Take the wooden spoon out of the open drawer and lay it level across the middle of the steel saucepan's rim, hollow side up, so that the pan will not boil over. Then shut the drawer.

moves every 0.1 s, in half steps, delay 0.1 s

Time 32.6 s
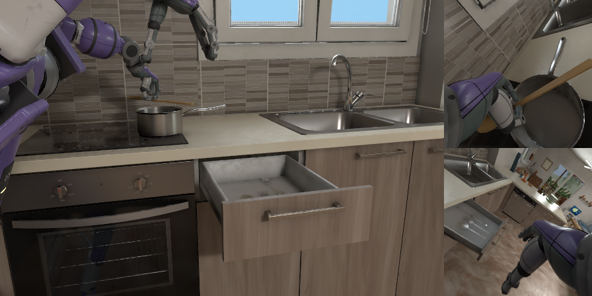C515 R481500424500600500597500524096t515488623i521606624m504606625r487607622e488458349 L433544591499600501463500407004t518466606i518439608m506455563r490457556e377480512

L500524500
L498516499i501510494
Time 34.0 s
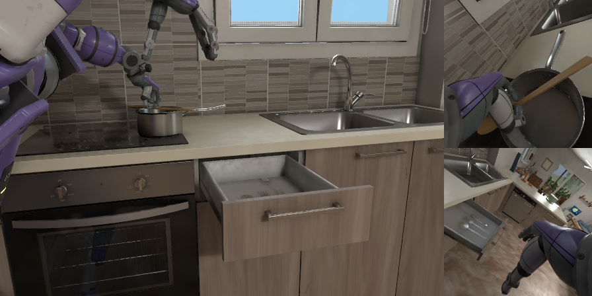C515 R481500424500600500597500524096t515488623i521606624m504606625r487607622e488458349 L433551591501600499463500407005t518467605i518438607m506455563r490457556e378482513

Lt500503500i499497500
Lt500503500m500501505r500502504
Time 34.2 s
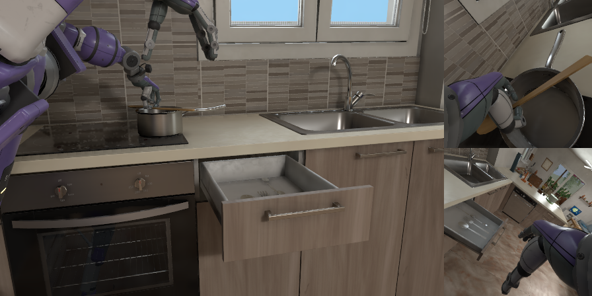C515 R481500424500600500597500524096t515488623i521606624m504606625r487607622e488458349 L433551591501600499463500407008t518469606i518436607m506455563r490457556e378483513

Lm500500506r500503506
Li500499500m500500506r500503507
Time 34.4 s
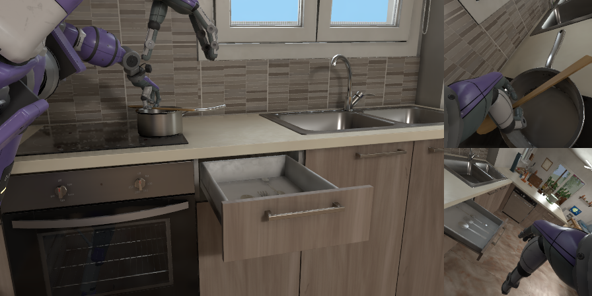C515 R481500424500600500597500524096t515488623i521606624m504606625r487607622e488458349 L433551591501600499463500407011t518471606i517434608m506455564r490458557e378483513

L500498500t499501500m500500506r500501506
L500482500m500501505
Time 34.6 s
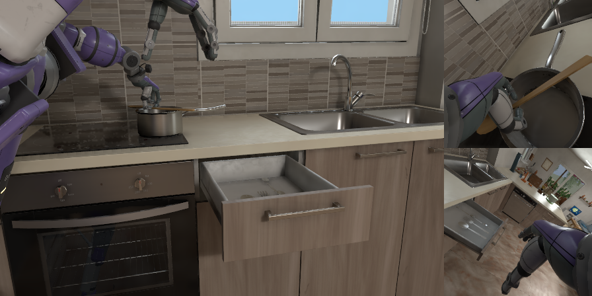C515 R481500424500600500597500524096t515488623i521606624m504606625r487607622e488458349 L433551591501600499463500407012t518472606i517434608m506455569r490460562e378483513

L501462498r500499502
L503438497
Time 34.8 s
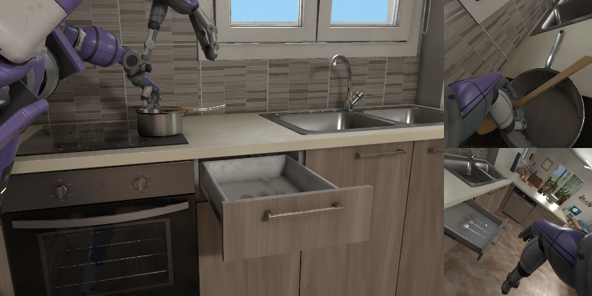C515 R481500424500600500597500524096t515488623i521606624m504606625r487607622e488458349 L433550591501600499462500407012t517472606i517433608m506456573r490460565e377482513

L511424490503502499500m500500501e497466486
L533436469509506495500e492458479
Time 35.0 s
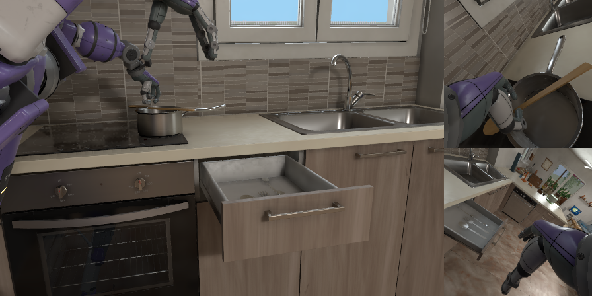C515 R481500424500600500597500524096t515488623i521606624m504606625r487607622e488458349 L434544591501600499463500407012t517472606i517433608m506456574r490460565e377480512

L557460444515512491500e488454473
L575486428518514488500
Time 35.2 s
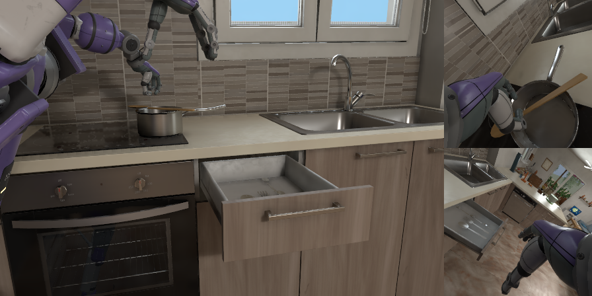C515 R481500424500600500597500524096t515488623i521606624m504606625r487607622e488458349 L436537588502600502461503408012t517472606i517433608m506457574r490460566e376476510

L580502421519516486500
L582510420519516486500
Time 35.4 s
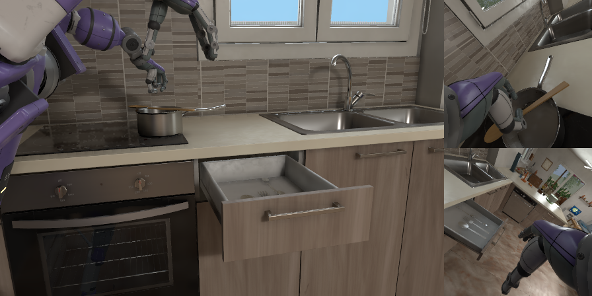C515 R481500424500600500597500524096t515488623i521606624m504606625r487607622e488458349 L444534581506599509457511410012t517472606i517433608m506456574r490460566e375471507

L580512421517516486500
L578510425517516486500
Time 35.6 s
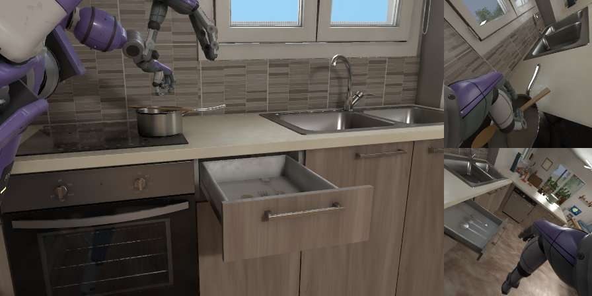C515 R481500424500600500597500524096t515488623i521606624m504606625r487607622e488458349 L453536573511598515452519414012t517472606i517433608m506456574r490460566e376468506

L581510422519516486500
L581510422519516486500
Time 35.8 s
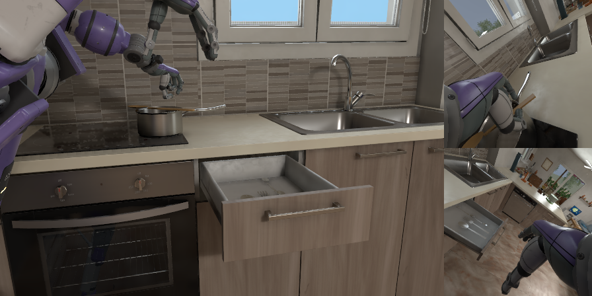C515 R481500424500600500597500524096t515488623i521606624m504606625r487607622e488458349 L461537565517596520449526418012t517472606i517433608m506456574r490460566e375471507

L579510423519514486500
L579512418519516486500
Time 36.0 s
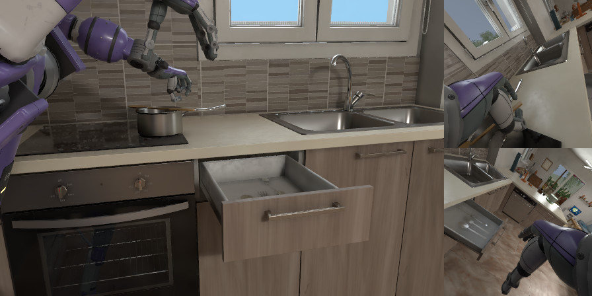C515 R481500424500600500597500524096t515488623i521606624m504606625r487607622e488458349 L469537557523594526446534423012t517472606i517433608m506456574r490460566e375476510

L577512418521516487500
L572514418521516487500
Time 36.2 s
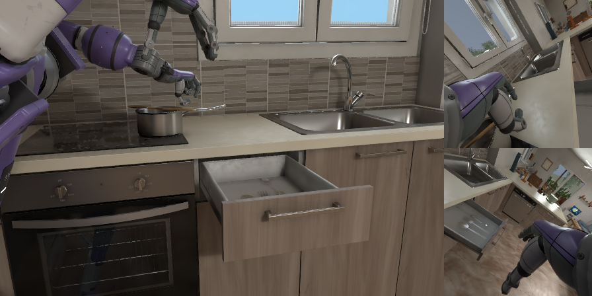C515 R481500424500600500597500524096t515488623i521606624m504606625r487607622e488458349 L478538549529591531444542429012t517472606i517433608m506456574r490460566e377483513

L570516417519514486500
L570518413514512488500
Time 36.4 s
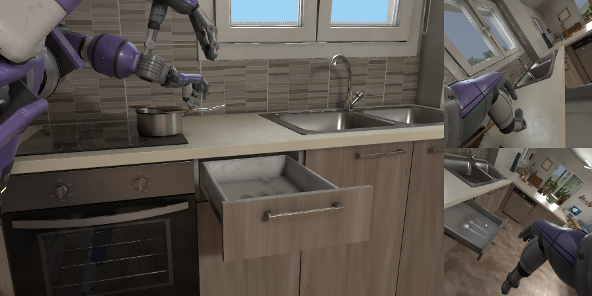C515 R481500424500600500597500524096t515488623i521606624m504606625r487607622e488458349 L486539541534587536442550436012t517472606i517433608m506456574r490460566e382491517

L569516414509508493500
L568518414
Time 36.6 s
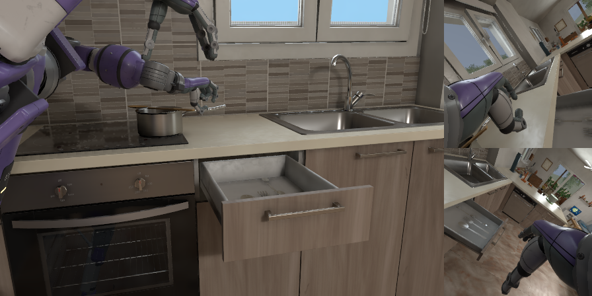C515 R481500424500600500597500524096t515488623i521606624m504606625r487607622e488458349 L493541532540583539441556441012t517472606i517433608m506456574r490460566e388501520

L566518411
L563518409e605614480
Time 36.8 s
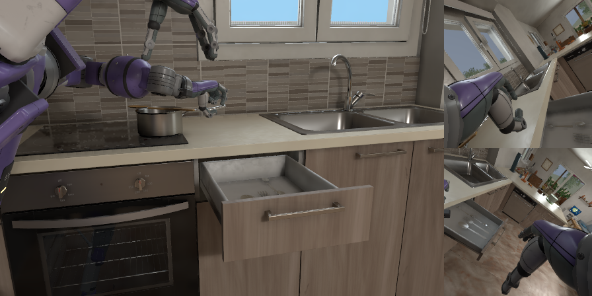C515 R481500424500600500597500524096t515488623i521606624m504606625r487607622e488458349 L500543523541582540441557443012t517472606i517433608m506456574r490460566e396515521

L558520410e605592469
L558522405e605582458
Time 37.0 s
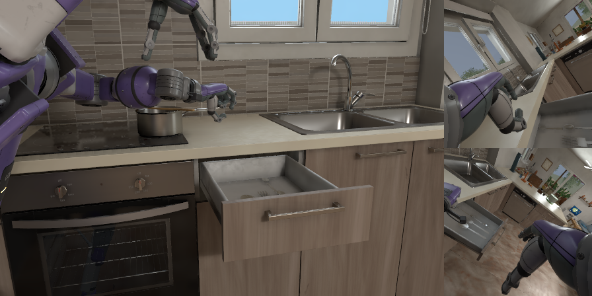C515 R481500424500600500597500524096t515488623i521606624m504606625r487607622e488458349 L507544514541582540441557443012t517472606i517433608m506456574r490460566e407527519

L557522407e600568449
L555522406e596556443
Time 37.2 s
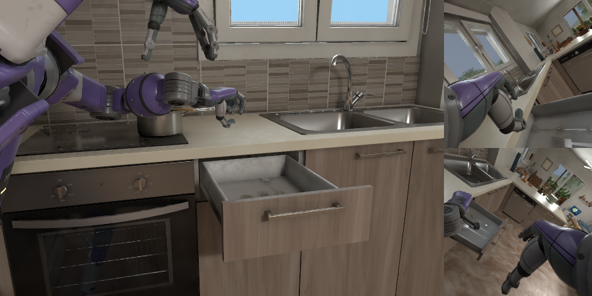C515 R481500424500600500597500524096t515488623i521606624m504606625r487607622e488458349 L513547504541582540441557443012t517472606i517433608m506456574r490460566e418536515

L555522406e591548439
L555522406e587540433
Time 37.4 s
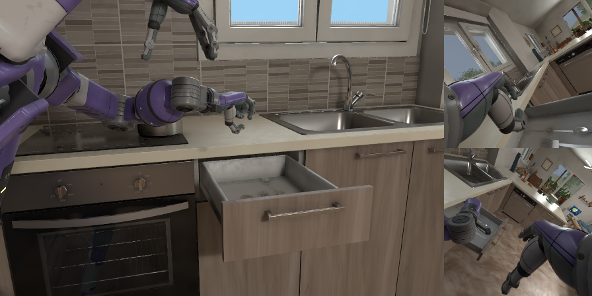C515 R481500424500600500597500524096t515488623i521606624m504606625r487607622e488458349 L519549494541582540441557443012t517472606i517433608m506456574r490460566e428542509

L554522405e581532428
L554522405e575526426
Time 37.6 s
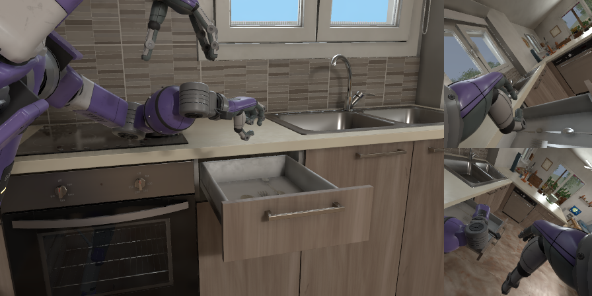C515 R481500424500600500597500524096t515488623i521606624m504606625r487607622e488458349 L525551484541582540441557443012t517472606i517433608m506456574r490460566e438547502

L556522404e573520422
L555522406e566514422
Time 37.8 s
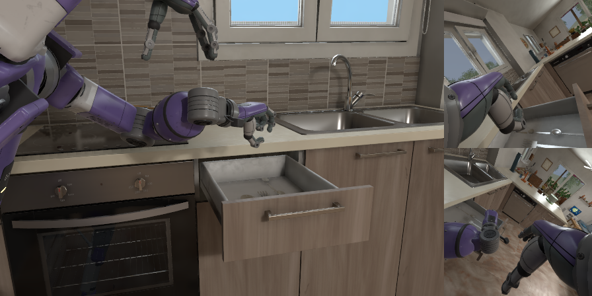C515 R481500424500600500597500524096t515488623i521606624m504606625r487607622e488458349 L530553474541582540441557443012t517472606i517433608m506456574r490460566e446549494

L553522407e559510419
L552528409e553508416
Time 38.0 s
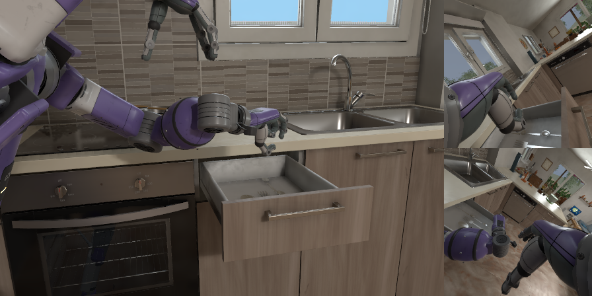C515 R481500424500600500597500524096t515488623i521606624m504606625r487607622e488458349 L536556464541582540441557443012t517472606i517433608m506456574r490460566e453551486

L554532410e545504415
L552548414e536506415
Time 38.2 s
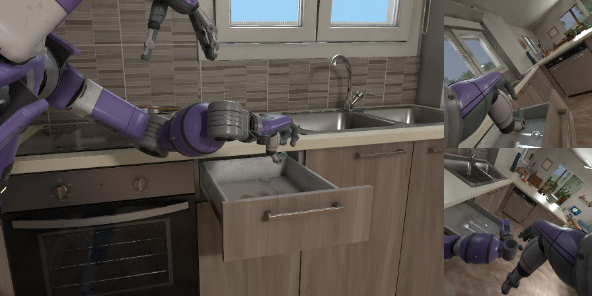C515 R481500424500600500597500524096t515488623i521606624m504606625r487607622e488458349 L542558455541582540441557443012t517472606i517433608m506456574r490460566e459552477

L547560422e526508420
L538578436e514516428
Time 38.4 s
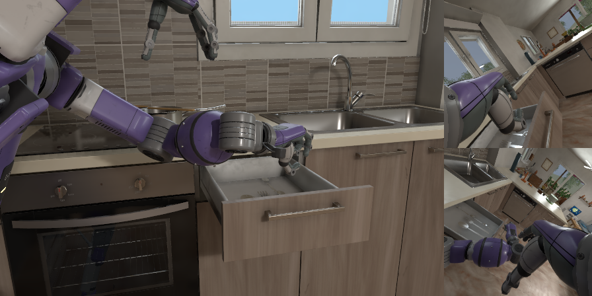C515 R481500424500600500597500524096t515488623i521606624m504606625r487607622e488458349 L547563446541582540441558443012t517472606i517433608m506456574r490460566e463552468

L533590449e504518434
L524604465e496522444
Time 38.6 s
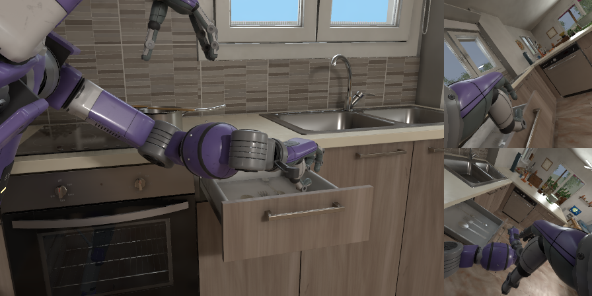C515 R481500424500600500597500524096t515488623i521606624m504606625r487607622e488458349 L551570439541582540441558443012t517472606i517433608m506456574r490460566e465553460

L516608478e492522453
L508608492e489518465
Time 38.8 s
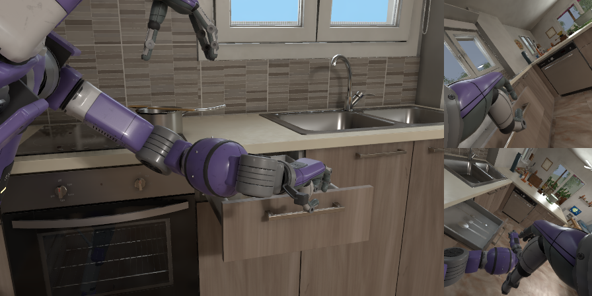C515 R481500424500600500597500524096t515488623i521606624m504606625r487607622e488458349 L554581434541582540441558443012t517472606i517433608m506456574r490460566e465555453

L503606499e495508472
L500586504e502500479
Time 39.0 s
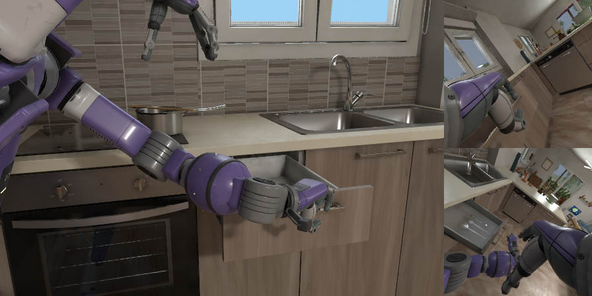C515 R481500424500600500597500524096t515488623i521606624m504606625r487607622e488458349 L555592433541582540441558443012t517472606i517433608m506456574r490460566e464557449

L500564504e504496485
L501534503
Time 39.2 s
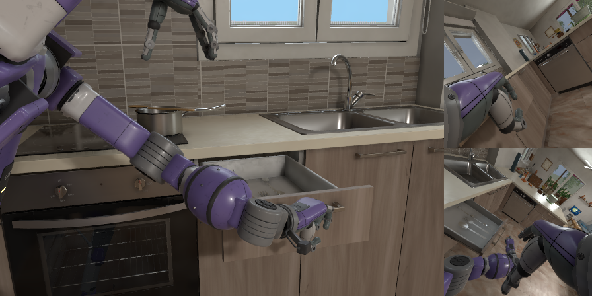C515 R481500424500600500597500524096t515488623i521606624m504606625r487607622e488458349 L555601433541582540441558444012t517472606i517433608m506456574r490460566e464557446

hold
hold
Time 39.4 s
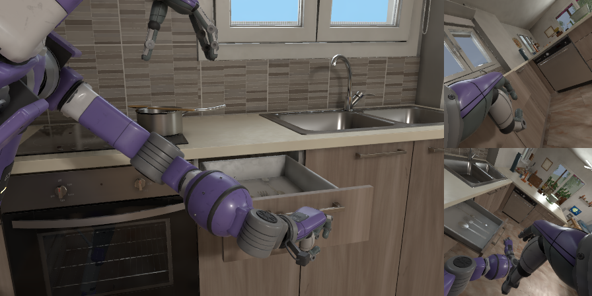C515 R481500424500600500597500524096t515488623i521606624m504606625r487607622e488458349 L556605434542582540441558444012t517472606i517433608m506456574r490460566e464557445

L499500502
L498500504
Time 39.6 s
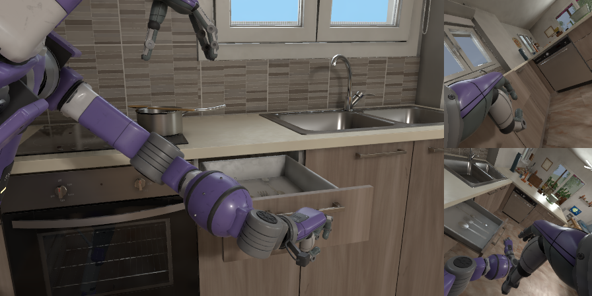C515 R481500424500600500597500524096t515488623i521606624m504606625r487607622e488458349 L556605434542582540441558443012t517472606i517433608m506456574r490460566e464557445

L497500518e501498522
L493500532e499498537
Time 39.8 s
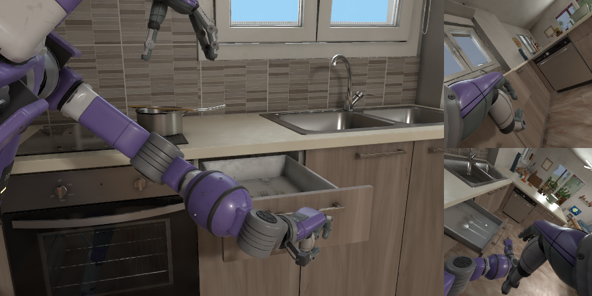C515 R481500424500600500597500524096t515488623i521606624m504606625r487607622e488458349 L555605434542582540441558443012t517472606i517433608m506456574r490460566e464557446

L491500542
L489500541
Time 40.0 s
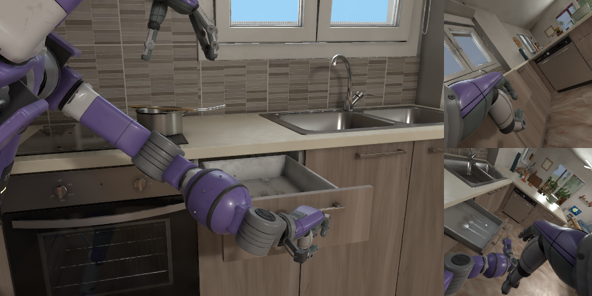C515 R481500424500600500597500524096t515488623i521606624m504606625r487607622e488458349 L555605437542582540441558443012t517472606i517433608m506456574r490460566e464556449

L487502545
L488500549
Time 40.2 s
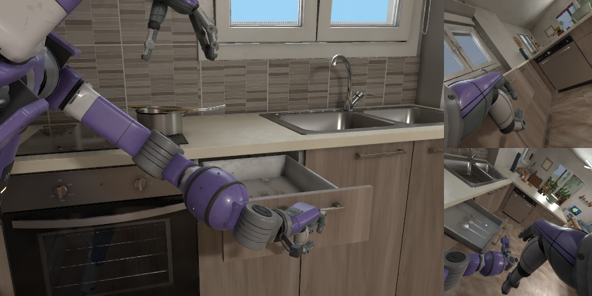C515 R481500424500600500597500524096t515488623i521606624m504606625r487607622e488458349 L554605441542582540441558443012t517472606i517433608m506456574r490460566e463557454

L483502569r500500501
L481502579
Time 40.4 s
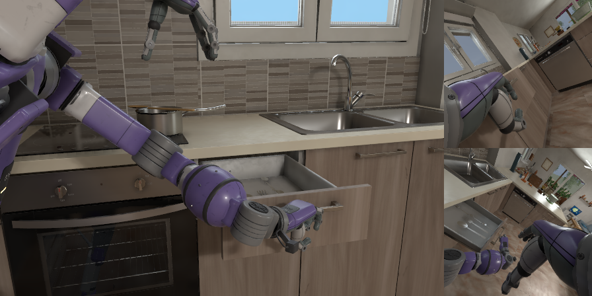C515 R482500424500600500597500524096t515488623i521606624m504606625r487607622e488458349 L553605445541582540441558444012t517472606i517433608m506456574r490460565e462558458

L478502591r501500502e473494578
L477502599e469490582
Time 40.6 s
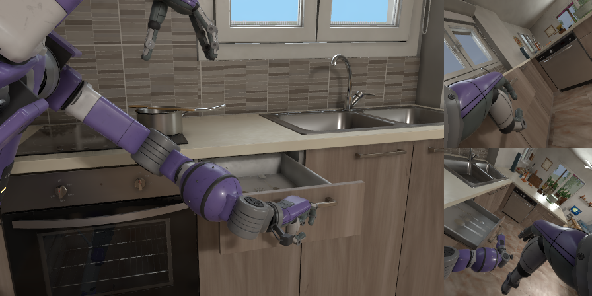C515 R481500424500600500597500524096t515488623i521606624m504606625r487607622e488458349 L551605452541582540441558444012t517472606i517433608m506456574r489460565e459558465

L476502603r501499501e463490580
L474500606e458488578
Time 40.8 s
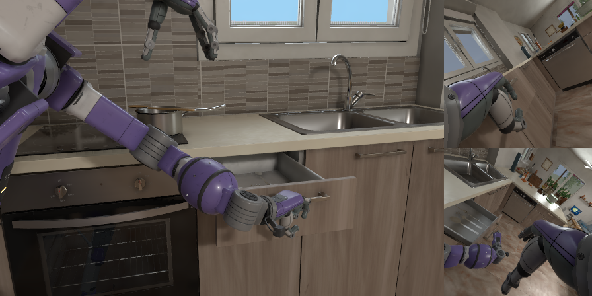C515 R482500424500600500597500524096t515488623i521606624m504606625r487607622e488458349 L549605462541582540441558444012t517472606i517433608m506456574r490461566e457557473

L474500606e458484571
L474500606r500499501e458482567
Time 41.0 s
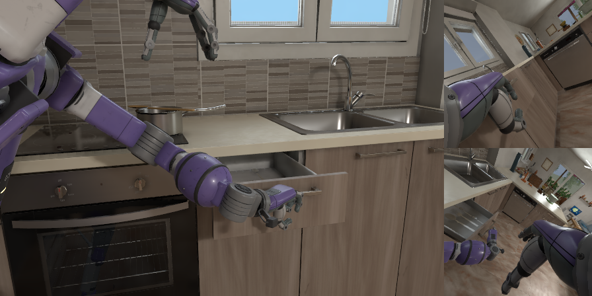C515 R481500424500600500597500524096t515488623i521606624m504606625r487607622e488458349 L546605472541582540441558444012t517472606i517433608m506456574r490460566e453556480

L474502606e458482562
L473502608e457480560
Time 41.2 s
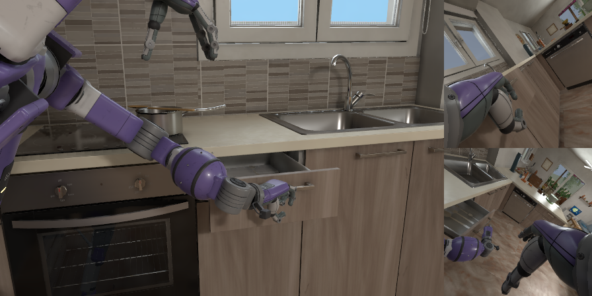C515 R481500424500600500597500524096t515488623i521606624m504606625r487607622e488458349 L544605482541582540441558444012t517472606i517433608m506456574r490460566e449554487

L474500606r500499501e457478554
L474500606e459476550
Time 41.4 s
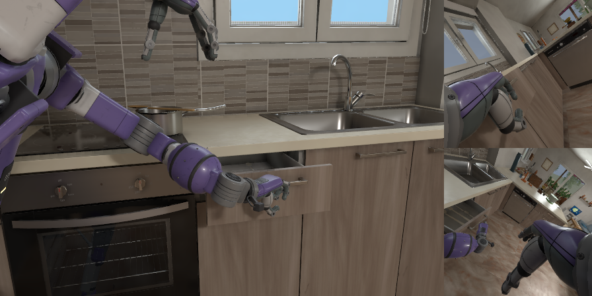C515 R481500424500600500597500524096t515488623i521606624m504606625r487607622e488458349 L541605492541582540441558444012t517472606i517433608m506456574r490460566e444552493

L474500606r500499501e461476544
L475500605e464478539
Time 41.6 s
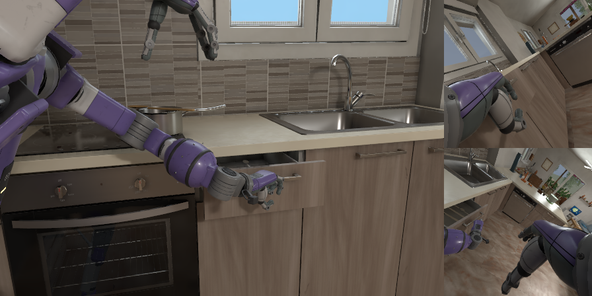C515 R481500424500600500597500524096t515488623i521606624m504606625r487607622e488458349 L539605502541582540441558444012t517472606i517433608m506456574r490460566e440550498

L475500598e466480533
L477500590e470480529
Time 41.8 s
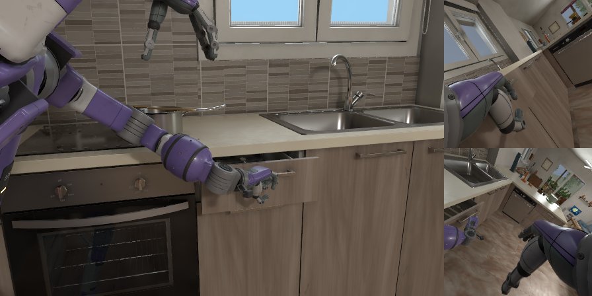C515 R481500424500600500597500524096t515488623i521606624m504606625r487607622e488458349 L536605513541582540441558444012t517472606i517433608m506456574r490460566e437548502

L481500581
L483500569
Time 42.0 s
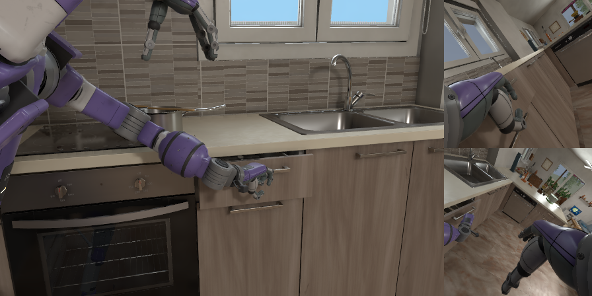C515 R481500424500600500597500524096t515488623i521606624m504606625r487607622e488458349 L534606521541582540441558444012t517472606i517433608m506456574r490460566e434546505

L486500553
L490500539
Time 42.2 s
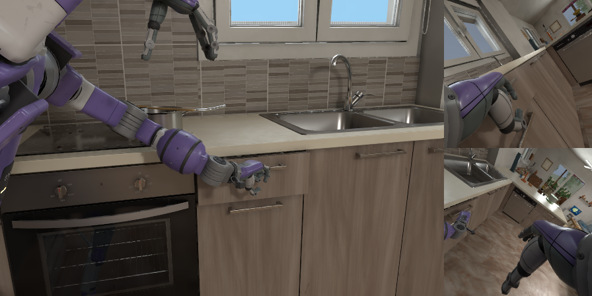C515 R481500424500600500597500524096t515488623i521606624m504606625r487607622e488458349 L532606528541582540441558444012t517472606i517433608m506456574r490460566e432545506

L494500524
hold
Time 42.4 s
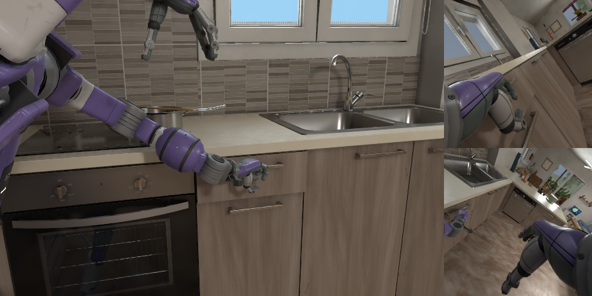C515 R481500424500600500597500524096t515488623i521606624m504606625r487607622e488458349 L531606532541582540441558444012t517472606i517433608m506456574r490459567e431544507

Lr499500500
hold
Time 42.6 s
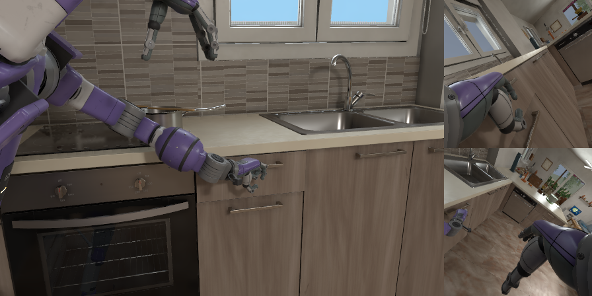C515 R481500424500600500597500524096t515488623i521606624m504606625r487607622e488458349 L531606533541582540441558443012t517472606i517433608m506456574r490459567e430544507

L501498498
L501496478r500500499
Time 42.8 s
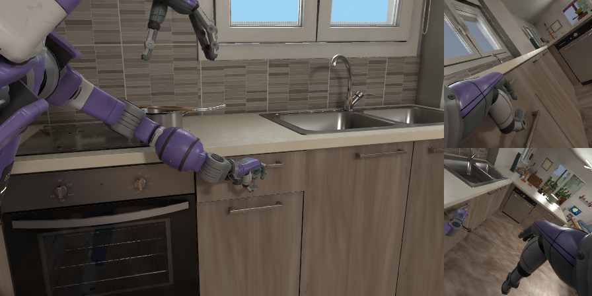C515 R481500424500600500597500524096t515488623i521606624m504606625r487607622e488458349 L531606534541582540441558443012t517472606i517433608m506456574r489459567e430544507

L503492458
L504488434
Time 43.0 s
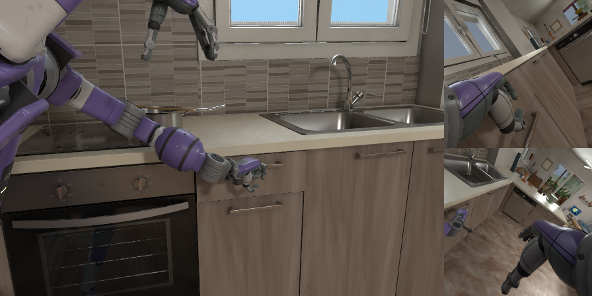C515 R481500424500600500597500524096t515488623i521606624m504606625r487607622e488458349 L531605531542582540441558443012t517472606i517433608m506456574r489459566e430544507

L504486425e511502494
L503486423e514502493
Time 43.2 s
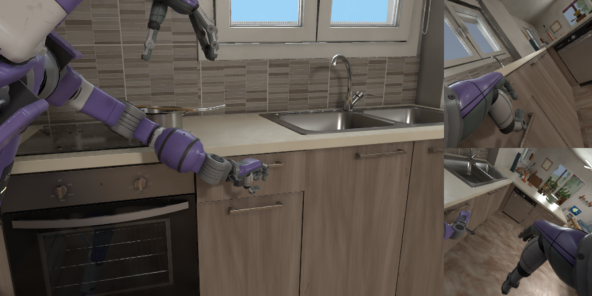C515 R481500424500600500597500524096t515488623i521606624m504606625r487607622e488458349 L531603524542582540441558443012t517472606i517433608m506456574r489459566e431545507

L504486430
L505490439
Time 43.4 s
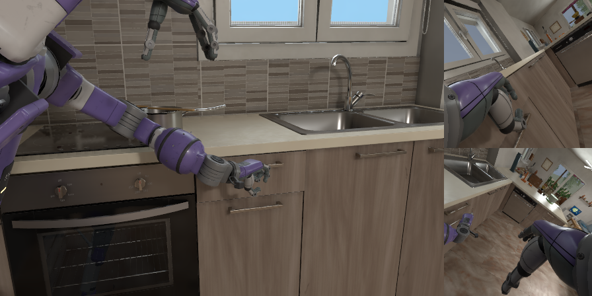C515 R481500424500600500597500524096t515488623i521606624m504606625r487607622e488458349 L531602516542582540441558443012t517472606i517433608m506456574r489459566e432545506

L504492456
L501496477
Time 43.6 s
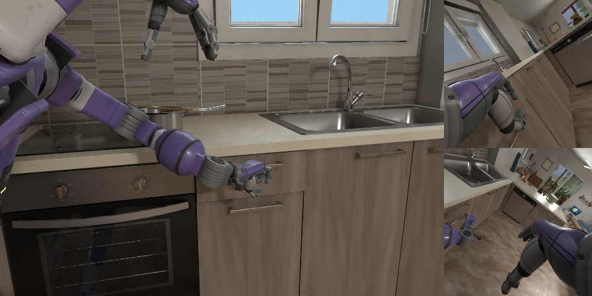C515 R481500424500600500597500524096t515488623i521606624m504606625r487607622e488458349 L532601510542582540441558443012t517472606i517433608m506456574r489459566e433546505

hold
L500500500
